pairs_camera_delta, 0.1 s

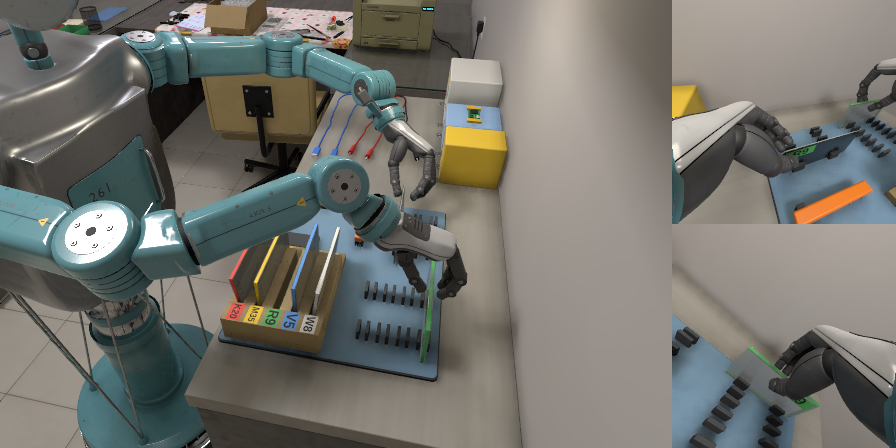R 140 89 670, 18 77 61, 96 0 -28, 15, tips 15 32 124, 21 62 125, 4 62 126. L 134 -62 869, -20 98 -6, -97 -19 16, 16, tips 14 -32 124, 21 -62 125, 4 -62 125. Base. Camera 586, 0 -76 -65

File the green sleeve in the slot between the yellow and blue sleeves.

R: position x=+0 y=+0 z=+0 grip=-1 thumb thumb_x=+0 thumb_y=+0 thumb_z=+0 index index_x=+0 index_y=+0 index_z=+0 middle middle_x=+0 middle_y=+0 middle_z=+0 | L: position x=+0 y=+0 z=+0 rotation rx=-0.1 ry=+0.0 rz=+0.0 grip=-5 thumb thumb_x=+1 thumb_y=-6 thumb_z=-1 index index_x=+0 index_y=+5 index_z=-1 middle middle_x=+0 middle_y=+5 middle_z=-2 | base forward=+0 left=+0 turn_left=+0.0
